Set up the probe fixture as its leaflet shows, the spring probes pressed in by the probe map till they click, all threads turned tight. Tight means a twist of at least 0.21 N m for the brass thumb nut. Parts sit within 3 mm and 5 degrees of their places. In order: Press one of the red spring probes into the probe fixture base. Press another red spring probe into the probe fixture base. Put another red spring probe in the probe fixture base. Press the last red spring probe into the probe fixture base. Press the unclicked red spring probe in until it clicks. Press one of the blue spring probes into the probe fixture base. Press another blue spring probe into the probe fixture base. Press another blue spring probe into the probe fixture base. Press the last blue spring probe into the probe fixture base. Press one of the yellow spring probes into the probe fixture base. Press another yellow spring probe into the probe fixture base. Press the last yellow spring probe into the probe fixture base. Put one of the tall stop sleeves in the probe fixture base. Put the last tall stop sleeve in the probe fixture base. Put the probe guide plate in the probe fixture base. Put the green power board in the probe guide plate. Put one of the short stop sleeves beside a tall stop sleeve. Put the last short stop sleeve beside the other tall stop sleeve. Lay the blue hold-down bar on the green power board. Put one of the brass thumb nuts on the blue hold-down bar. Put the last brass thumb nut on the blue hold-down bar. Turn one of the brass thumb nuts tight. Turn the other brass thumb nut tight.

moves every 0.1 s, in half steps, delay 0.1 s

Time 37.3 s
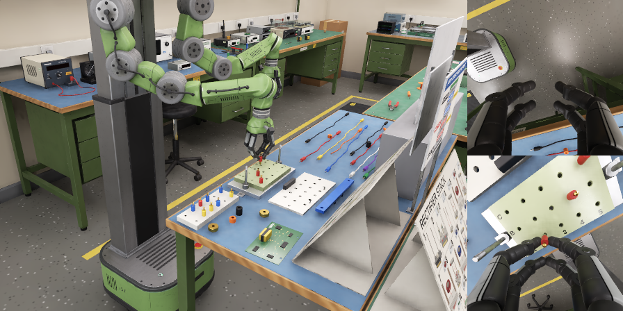C525 R526651573500600500409500459007t518488646i518511646m482506644r482494644e449590575 L547637714500600500584500555029t518523646i518477647m482477647r482523647e485594672

R496506496t500526485i500464477m500471480r500530480
R496508499i500464477m500470480r500530480
R499508499
R501506499
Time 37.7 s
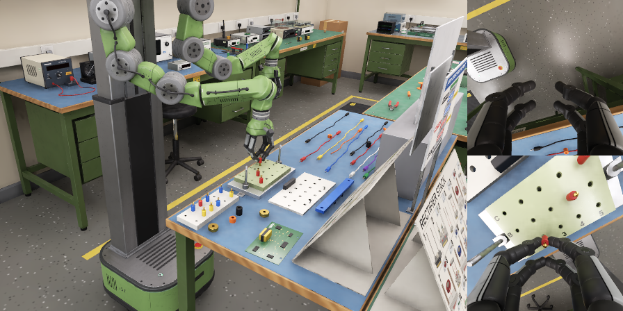C525 R526652573500600500409500459005t518489646i518511646m482505644r482495644e449591575 L547637714500600500584500555029t518523646i518477647m482477647r482523647e485594672

R500508500
R497510500
R494516500
R494520500
